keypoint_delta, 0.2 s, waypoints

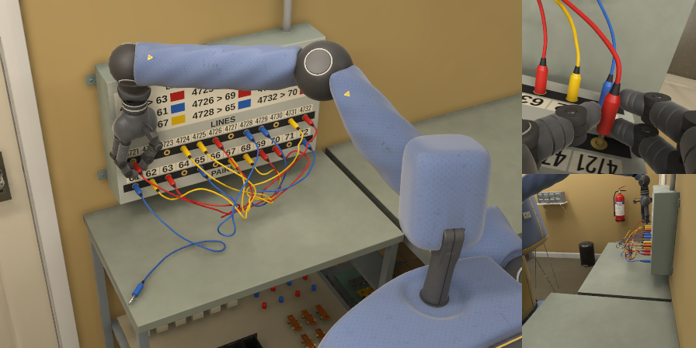R -277 1098 1489, -5 100 7, -79 0 -61, 9, tips 0 -17 176, 15 17 178, -15 12 177. Base. Camera 1312, 2 60 80, 100 -3 0

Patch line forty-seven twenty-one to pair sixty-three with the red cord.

R498500502493499497507500509t500518492i500485494m500484493 B500500500
